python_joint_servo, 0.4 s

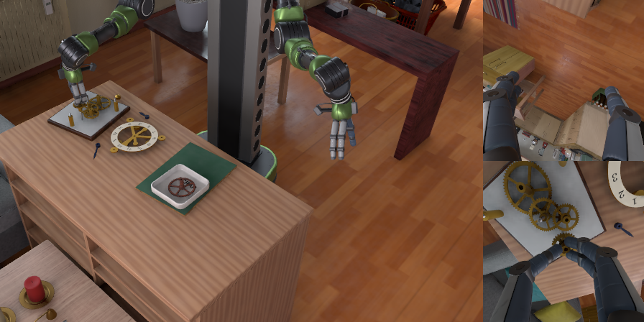R joints 1 25 67 -34 -108 -68, 590 -279 909, 2 5 -100, 48 88 6, 3, tips 0 -10 145, 12 10 146, -12 10 146. L joints 41 35 74 -29 -110 -44, 532 685 1057, 33 34 -88, -94 6 -33, 126, tips 0 75 145, 12 -74 147, -12 -74 147. Torso joints 746. Base. Camera 1761 930 2073, -67 -32 -67, -46 89 4
right.servo_j([0.017, 0.433, 1.169, -0.586, -1.878, -1.193])
right.gripper.move(0.003)
right.move_thumb(0.000, -0.010, 0.145)
right.move_index(0.012, 0.010, 0.146)
right.move_middle(-0.012, 0.010, 0.146)
left.servo_j([0.715, 0.613, 1.287, -0.509, -1.923, -0.765])
left.gripper.move(0.126)
left.move_thumb(0.000, 0.075, 0.145)
left.move_index(0.012, -0.074, 0.147)
left.move_middle(-0.012, -0.074, 0.147)
torso.move(0.746)
base.move(0.000, 0.000, 0.000)

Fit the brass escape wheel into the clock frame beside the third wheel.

right.servo_j([0.028, 0.438, 1.135, -0.560, -1.848, -1.186])
right.gripper.move(0.000)
right.move_thumb(0.000, -0.007, 0.143)
right.move_index(0.012, 0.007, 0.145)
right.move_middle(-0.012, 0.008, 0.145)
